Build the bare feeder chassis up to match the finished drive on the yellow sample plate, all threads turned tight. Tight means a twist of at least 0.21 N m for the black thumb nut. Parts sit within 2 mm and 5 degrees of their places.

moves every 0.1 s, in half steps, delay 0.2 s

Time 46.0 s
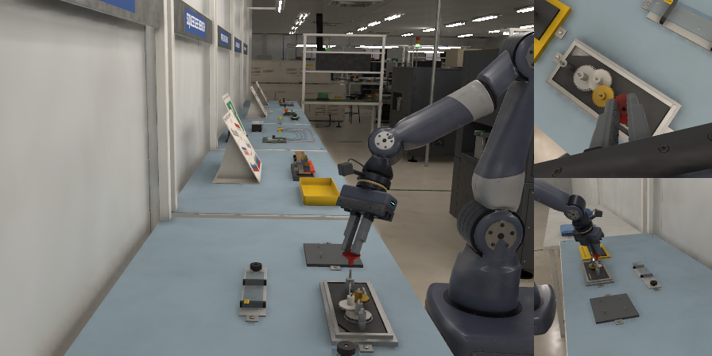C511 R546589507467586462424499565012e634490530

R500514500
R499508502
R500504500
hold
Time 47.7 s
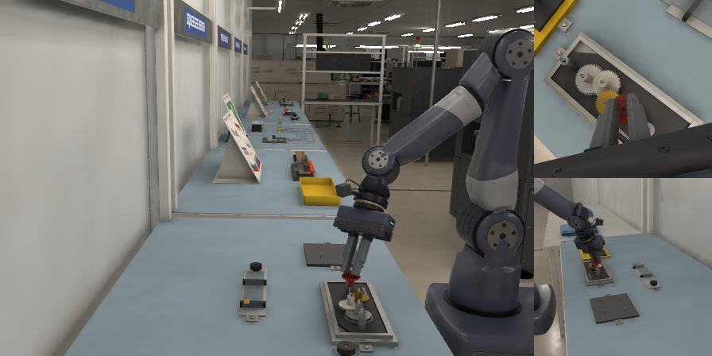C511 R546598502469586459420500560012e624490530

R500526500
R500528500
R500524500
R502516501
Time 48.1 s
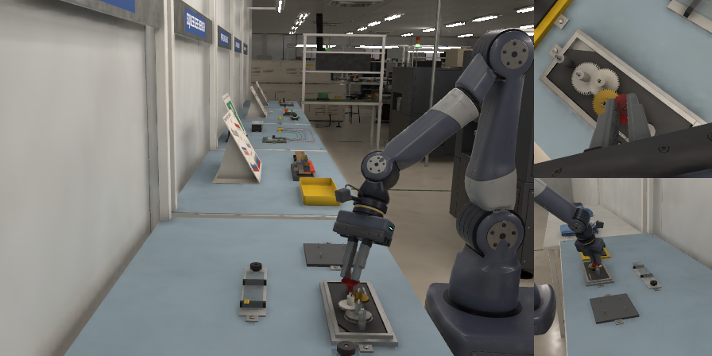C511 R546601502470586459420500560012e621490529

R502508501500500500500
hold
hold
R499502502500500500510
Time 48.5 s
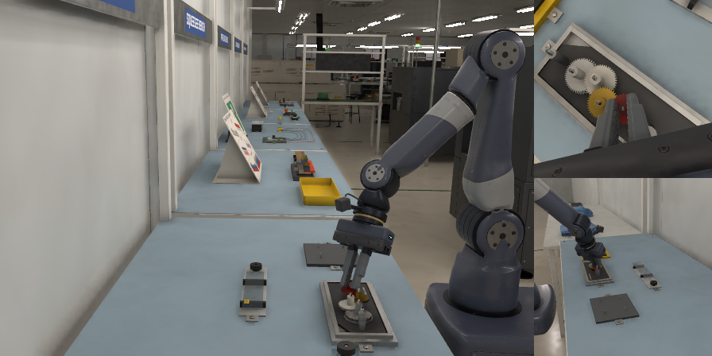C511 R546605503469586459420500561012e617490529

hold
hold
hold
hold
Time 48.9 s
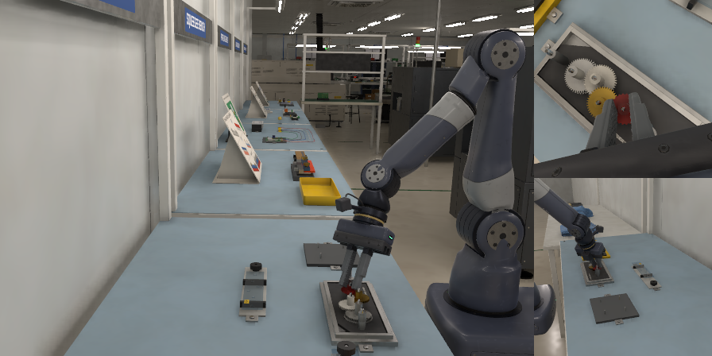C511 R546605503469586459420500561022e617490529

hold
R500476500500496500532
R496450501500492500500
R472440504500482500500
R445446509500470500500
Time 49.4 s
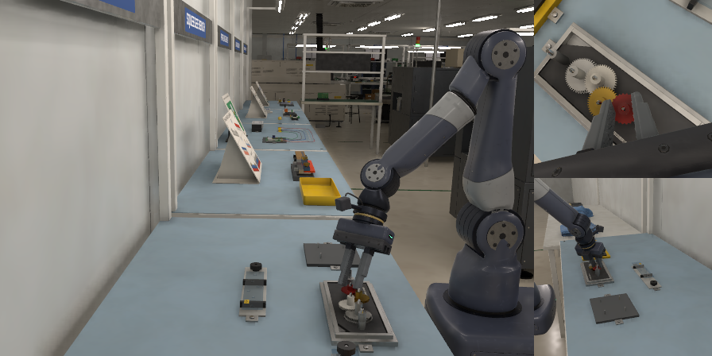C511 R546603503470586459420500560027e619490529

R423468515498468499500
R409488519498470499500
R400498520498470499500
R403502519499470502500
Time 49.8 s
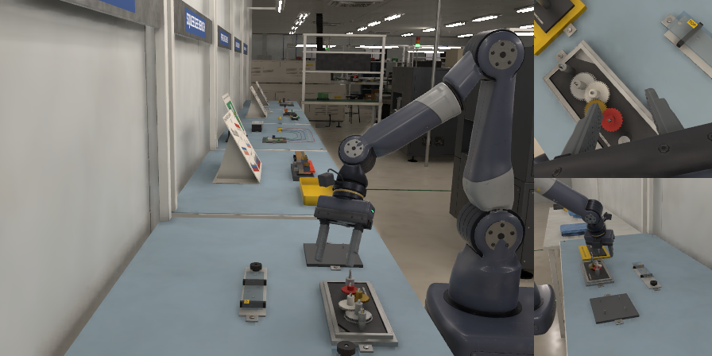C511 R536593504478586454410500544054e614490530

R403502519499470502500
R403506517498470501500
R414526516498472501500
R431544515499474502500
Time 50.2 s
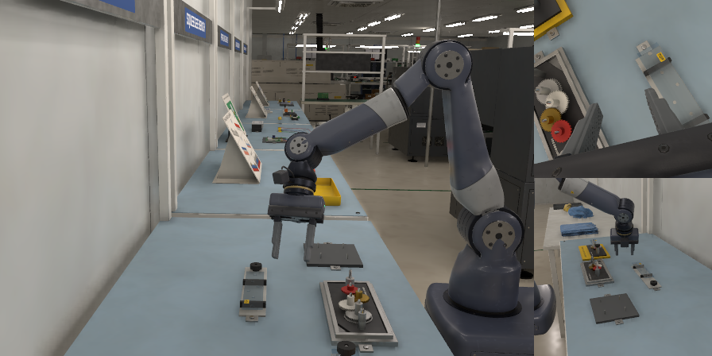C511 R514592508489586450402500522054e590496532

R462550510499480502500
R486544504499488502500
R498526501500494500500
hold
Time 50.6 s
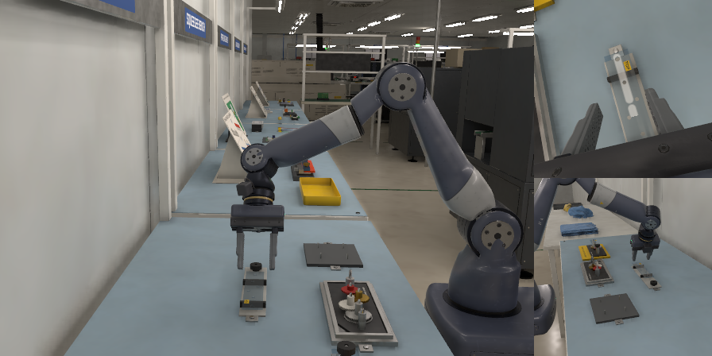C511 R499600511499585448400500502054e571507535

hold
hold
hold
hold
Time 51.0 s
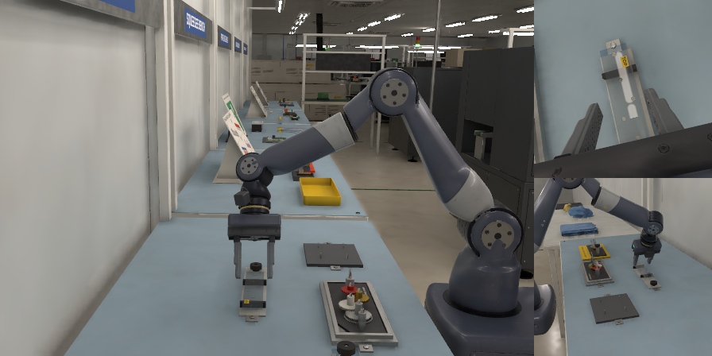C511 R498604512501585448400501500054e568509535

R504498501
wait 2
R502498501
hold
R502500501
R499516502499502502500
R499532502
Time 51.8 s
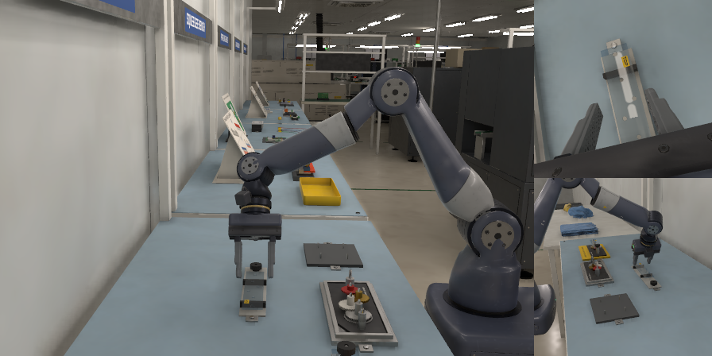C511 R498604512500585448400500500054e569509535

R499536502498502501500
R501530502
R501518502
hold
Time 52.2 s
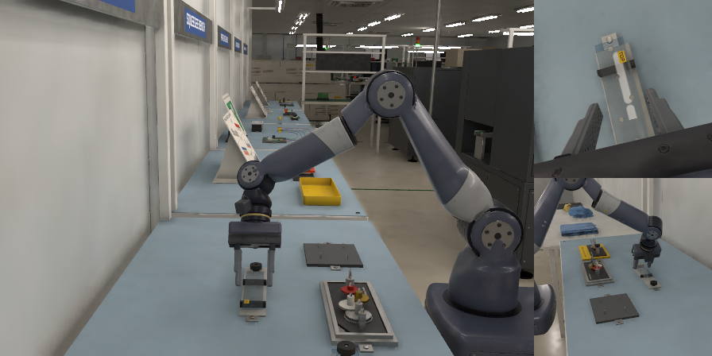C511 R498609512499585447400500501054e566511535

hold
hold
R502498501500500500460
R502498501500500500460
R502498501500500500460
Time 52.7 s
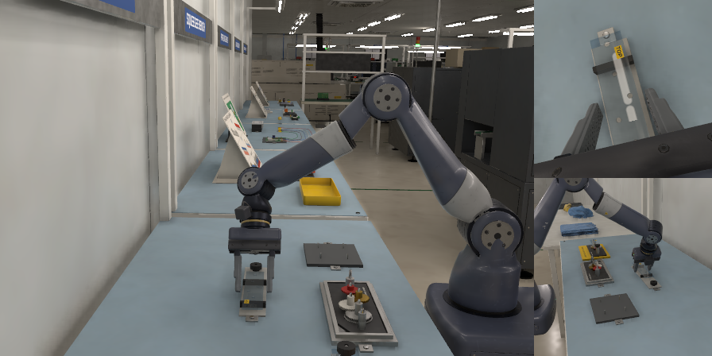C511 R498612512499585447400499501054e565512536

R502500501500500500460
hold
hold
R502486501
R502464501
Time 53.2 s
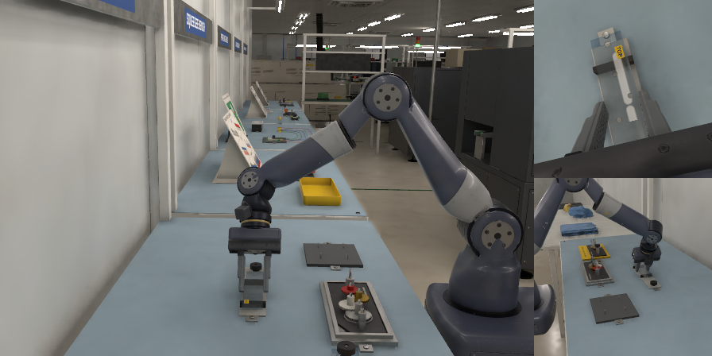C511 R498612512499585447400500501039e565512536

R511438497
R528422490
R551428482
R573450474
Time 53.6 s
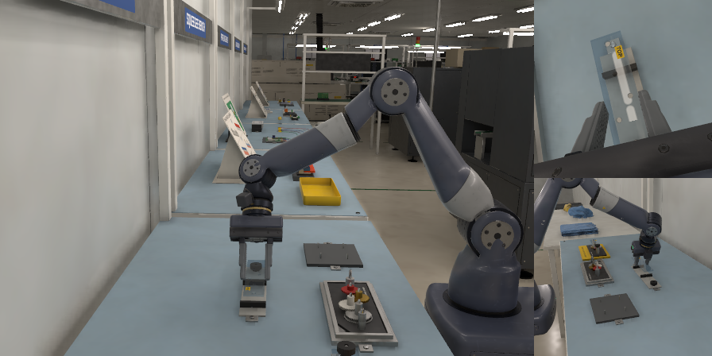C511 R500603511499585447400500501039e569509535

R587472467
R591488467
R593496467
R594498465
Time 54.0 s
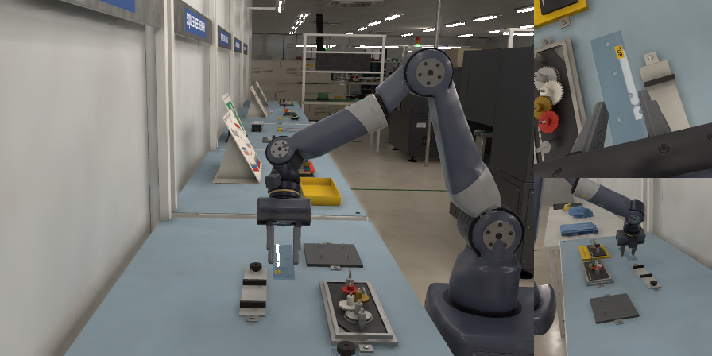C511 R518593504499585447400499502039e588497531

R591500467
R591500467
R581504472
R568510476502498501500
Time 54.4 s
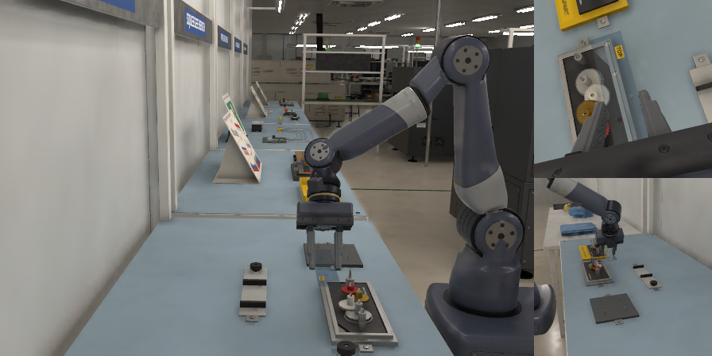C511 R536594497499585447400499502039e600493529

R546514485
R521516494
R504514499
R499510502
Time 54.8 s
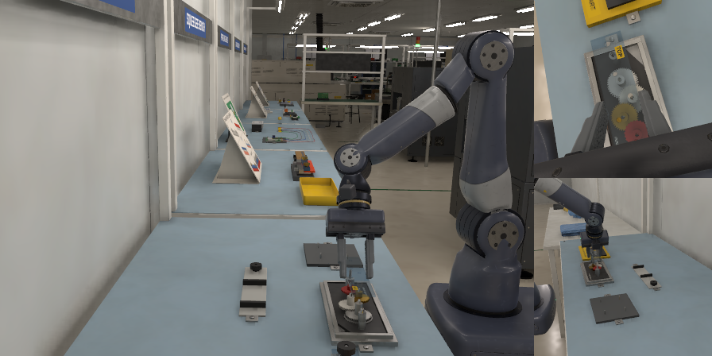C511 R548597493499585448400499501039e611491528

R499506502
hold
hold
hold
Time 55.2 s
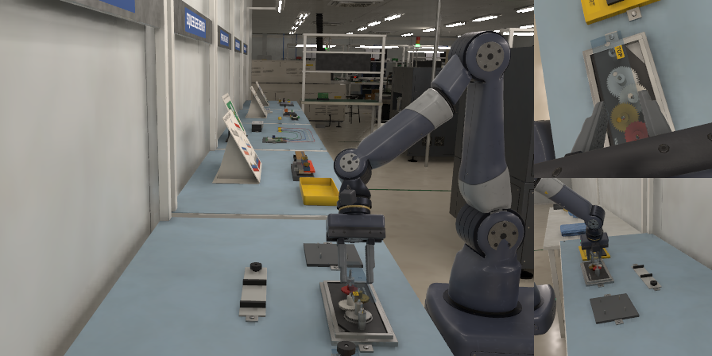C511 R548598493499585448400499501039e609491528

R500502500498502499500
R500504500
R500508500
R500510500498500499500
R501512502
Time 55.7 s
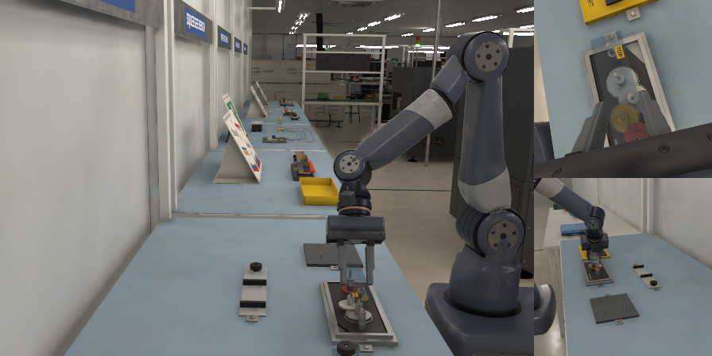C511 R548599493499585447400499502039e609491528

R501512502
R500512500
R500510500
R502508501
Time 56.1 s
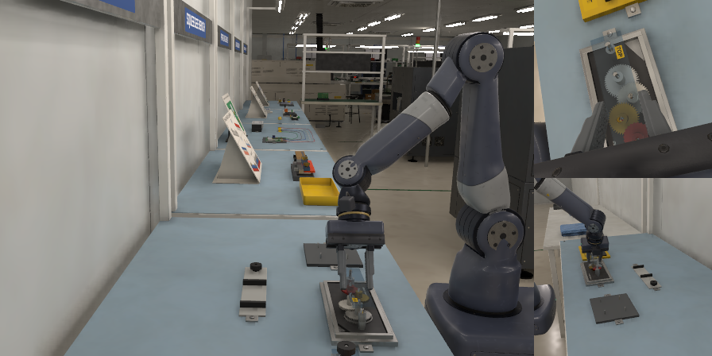C511 R548602493499584446400500501039e606492528

R501508502
R499508502
R500506500
R502504501
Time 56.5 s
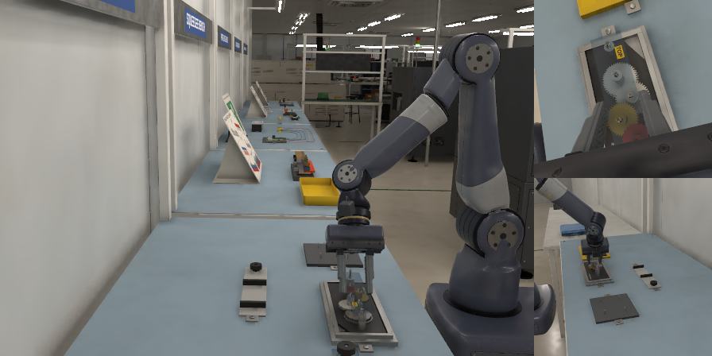C511 R548604493499584446400500501039e604492528

R502500501500500500500
hold
hold
R502500501500500500510
R502500501500500500507
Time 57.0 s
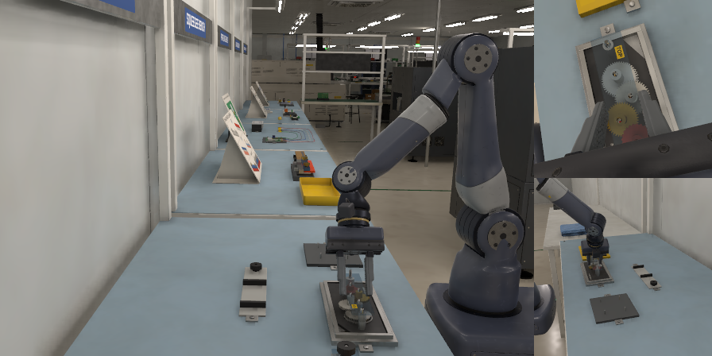C511 R548605493499585447400500502039e604492528

hold
R499500502
R499496502
R499476502502498501500
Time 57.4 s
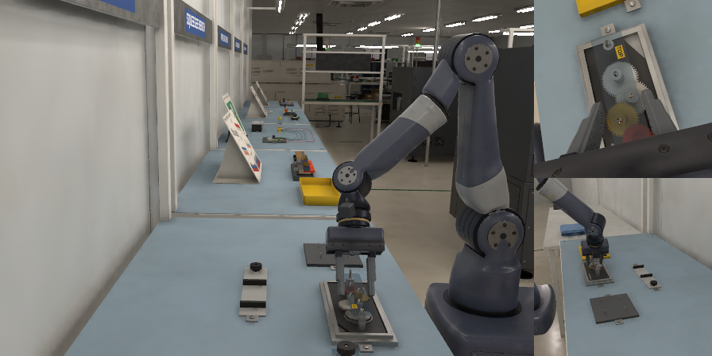C511 R548605493499585447400500502046e604492528

R496454507506494502500
R477446529513488504500
R457450552519482506500
R440468568522480504500
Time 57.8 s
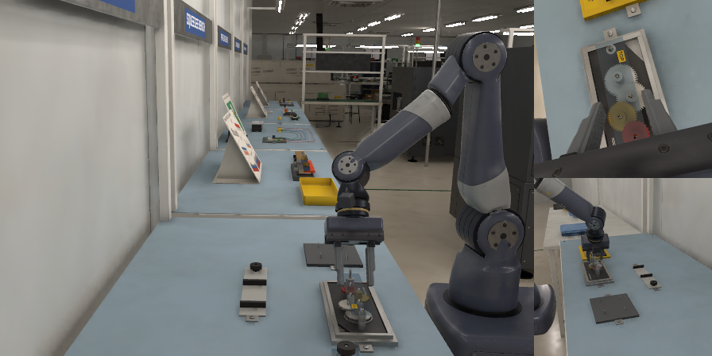C511 R547598494500586449400499498046e608491528

R435490572520480504500
R431502578519482506500
R431504580519482506500
R431502578519482506500
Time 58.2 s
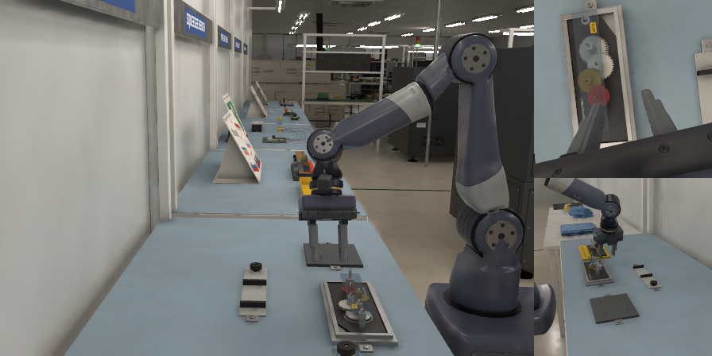C511 R534593508503593463401496483046e604492529

R429502577519484506500
R431502578519484506500
R431502578519482506500
R430504575519482506500
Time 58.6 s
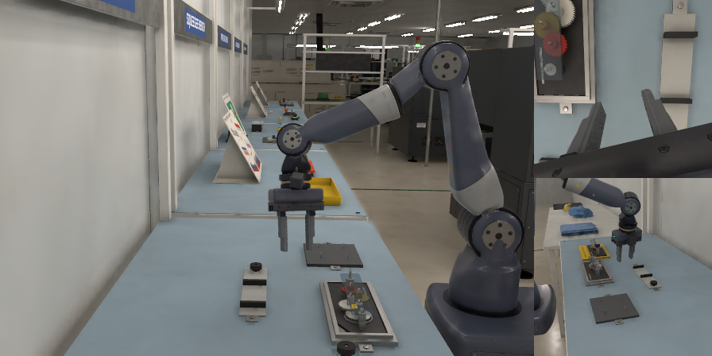C511 R517593528503598479405496469046e589497533

R432510576519482506500
R441530566517482505500
R456548551517484505500
R472552531513488504500
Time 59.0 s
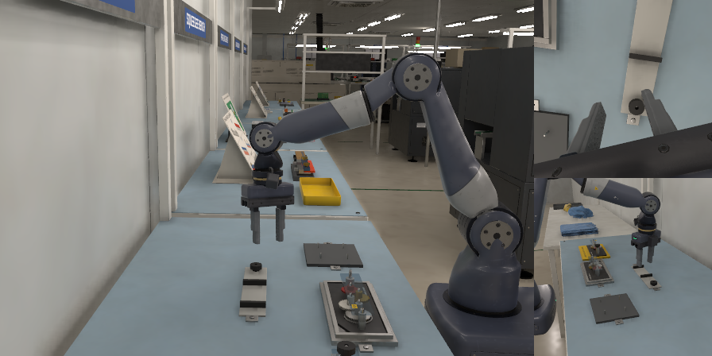C511 R504595542502600491410498457046e580502535

R490544514510492503500
R499526504
hold
hold
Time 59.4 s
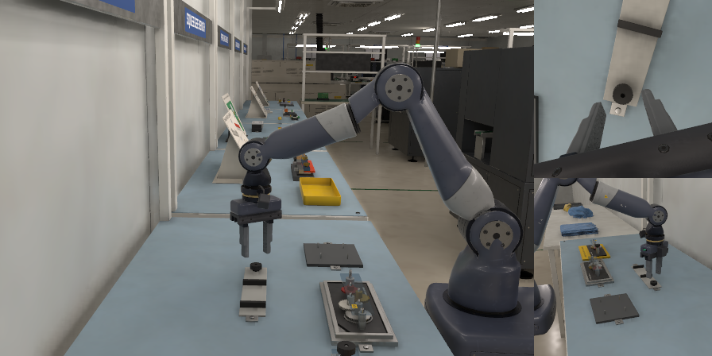C511 R499605548501600500413500450046e572507537

hold
R501516502
R501534502501500502500
R501538502
R502528501
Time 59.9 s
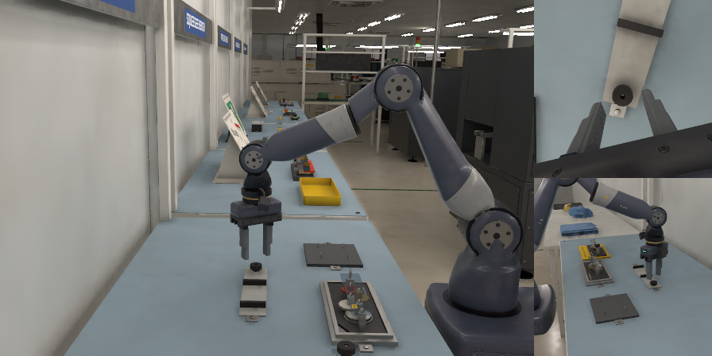C511 R499607548500600500413500450046e571508537

R504516501
R502504501
hold
hold
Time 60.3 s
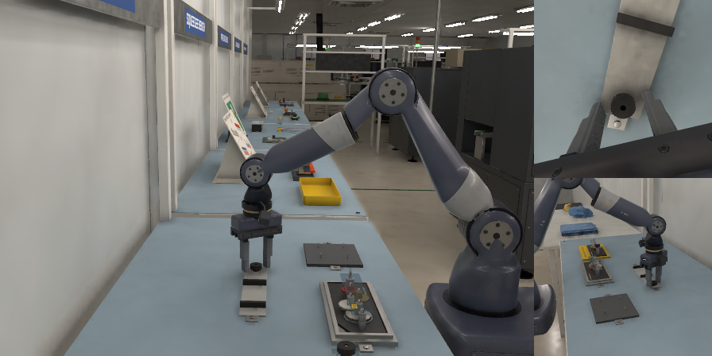C511 R499613548500600501413500450046e569509537

R502498501500500500460
R502498501500500500460
R502498501499500502460
hold
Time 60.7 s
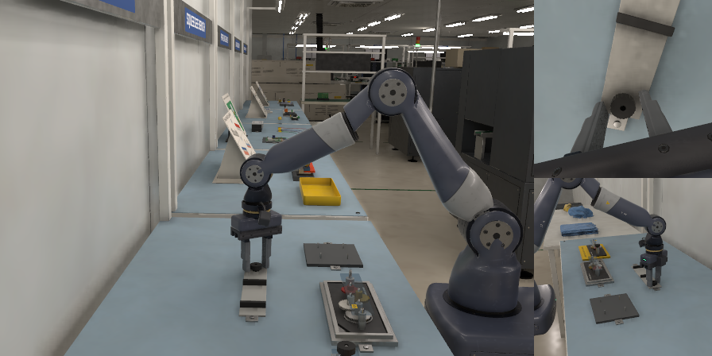C511 R499613548500600501413500450035e568509537

hold
hold
R502496501
R502474501500498500500
R502450501500492500500
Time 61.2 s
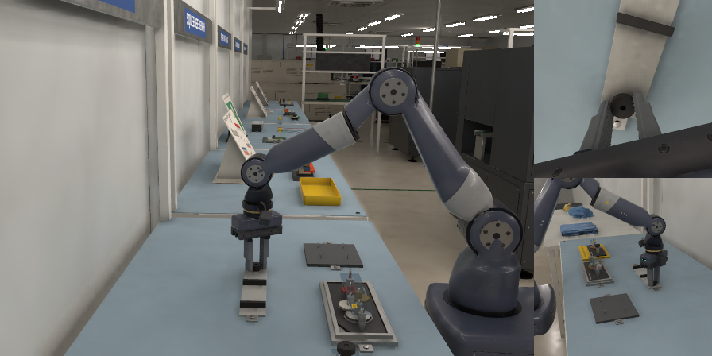C511 R499613548499600500413499450026e569509537

R509428497500482500500
R518418489501474498500
R539428474501468498500
R558452459498468499500
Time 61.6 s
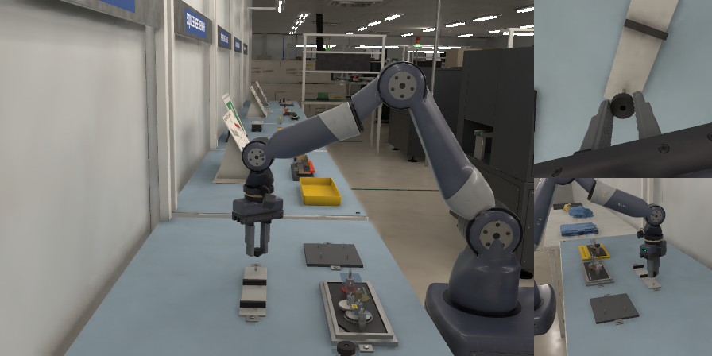C511 R500601547499600500418499442026e573506537

R573476451498470499500
R580490447501470498500
R584496443501472498500
R582498443498474499500
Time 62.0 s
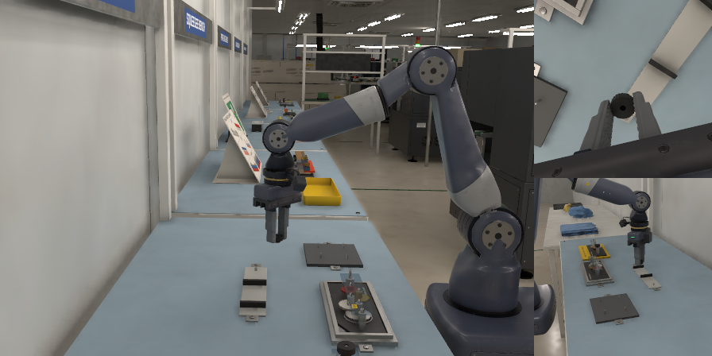C511 R513593538499600500434500425026e586498533

R584498443498472499500
R583498445499472498500
R581500445499472498500
R579502446500474500500
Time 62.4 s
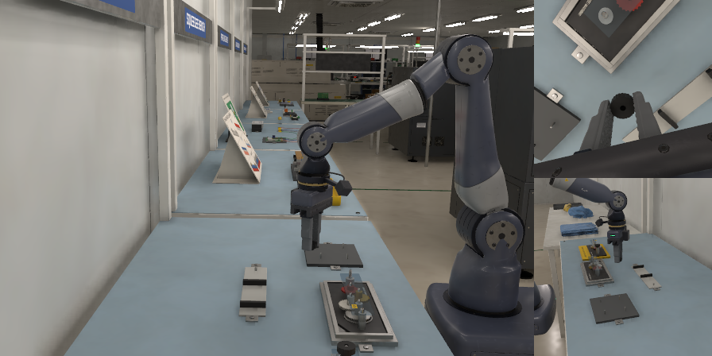C511 R531593526499600500452500412026e601493529

R568506453500478500500
R553510463498482499500
R528514481
R510514495
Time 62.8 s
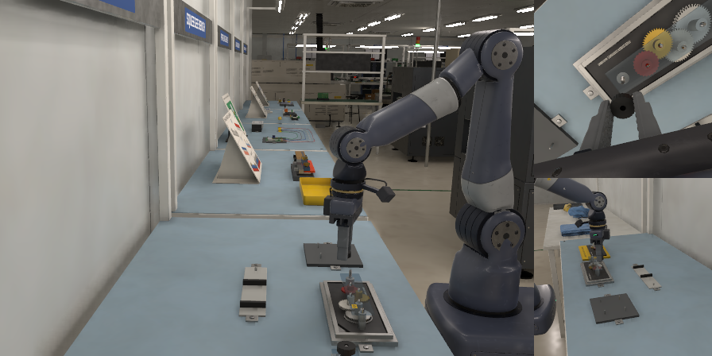C511 R546594515499600500469500405026e615490528

R500512500
R500508500
R500504500
R499502502
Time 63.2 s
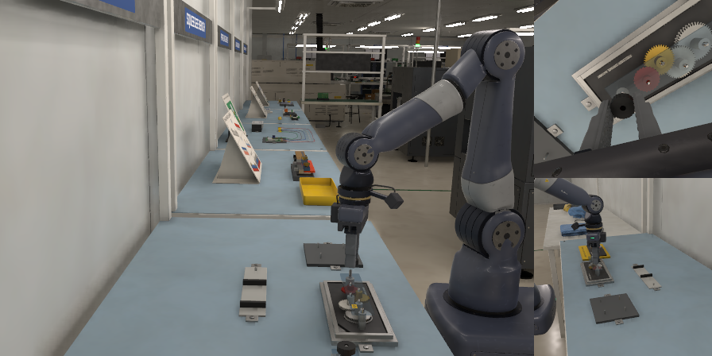C511 R548597513500600499471499404026e616490528

R499500502
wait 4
R499500502
hold
hold
hold
R499502502
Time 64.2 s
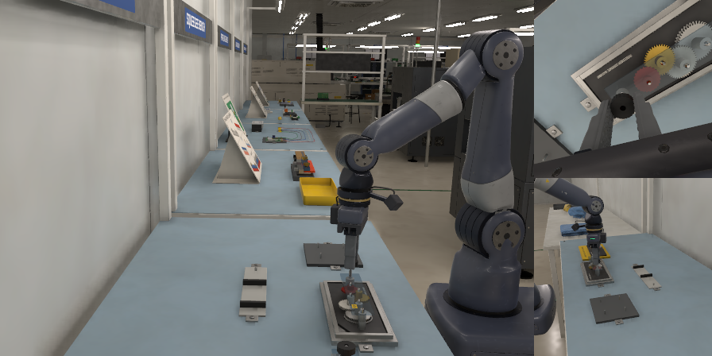C511 R548597513500600499471499404026e615490528

R499506502501500498500
R499508502
R499510502
R502512501
R502512501
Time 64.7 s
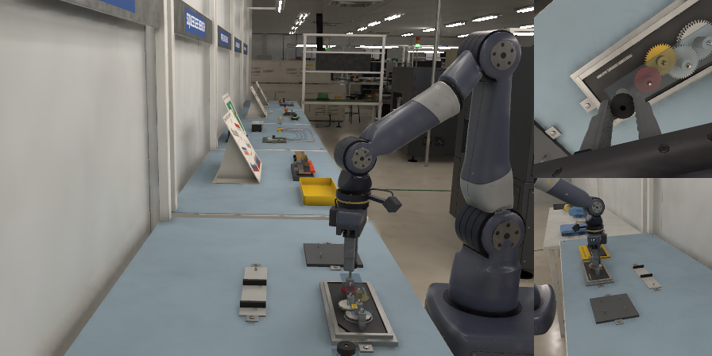C511 R548599513500600500471500404026e614490527

R500510500
R499508502
hold
hold
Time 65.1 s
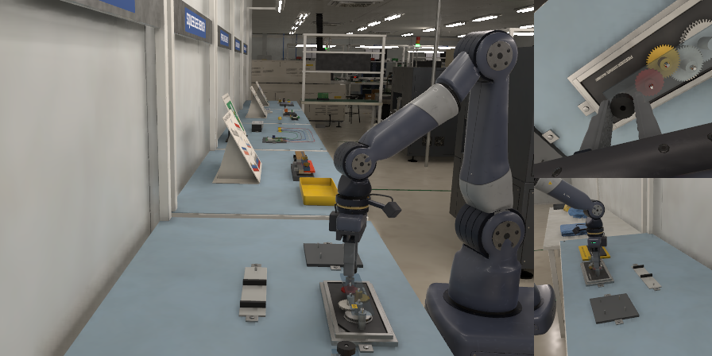C511 R548601513501600500471500404026e612491527

R500502500502544501500
R500502500502590501500
R500502500500608500500
R500502500500610500500
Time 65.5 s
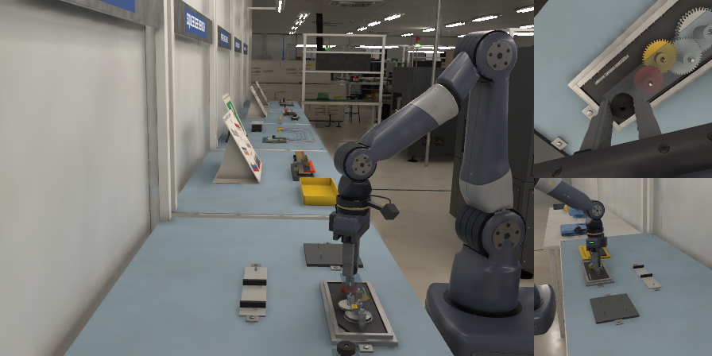C511 R548601513500600500451500413026e612491527

R500502500502610501500
R500502500502610501500
R500502500502610501500
R500502500500612500500
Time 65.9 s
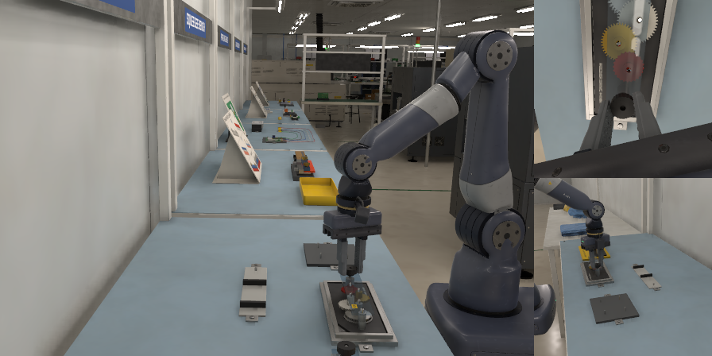C511 R548601513500600500403500475026e612491527

R500502500500612500500
R498502499500610500500
R498502499500608500500
R498502499502602501500
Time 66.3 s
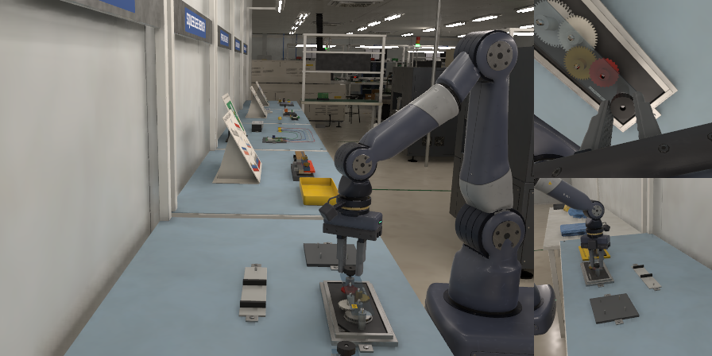C511 R548601513500600500416500554026e612491527

R498502499502566501500
hold
hold
hold
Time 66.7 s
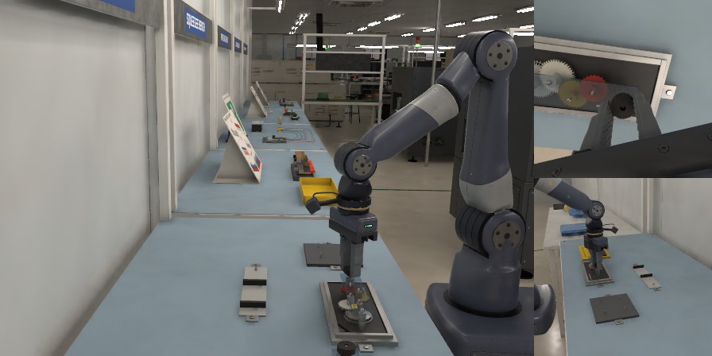C511 R548602513500600500461500592026e612491527

R498502499500500500511
hold
hold
R501500502
R501498502499476502500
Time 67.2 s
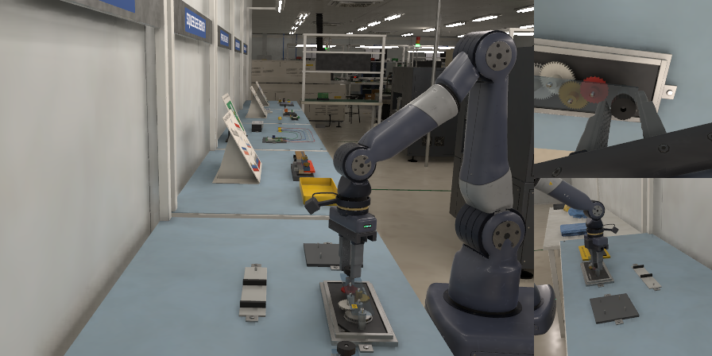C511 R548602513501600500461500592037e611491527

R501498502499432502500
R502500501500400500500
R500500500498388499500
R500498500498390499500
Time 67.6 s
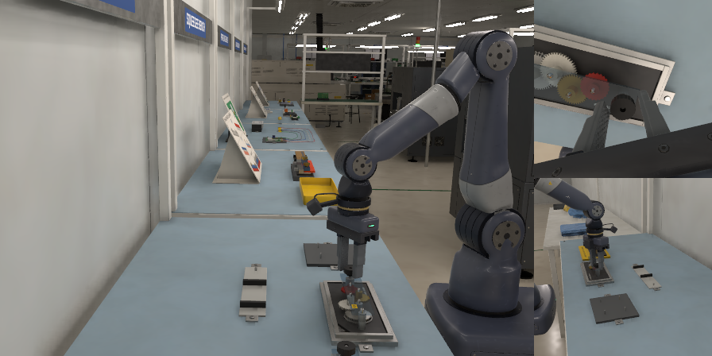C511 R548602513500600500441500581037e612491527

R501498502500388500500
R501500502500388500500
R500500500498390499500
R500500500498390499500
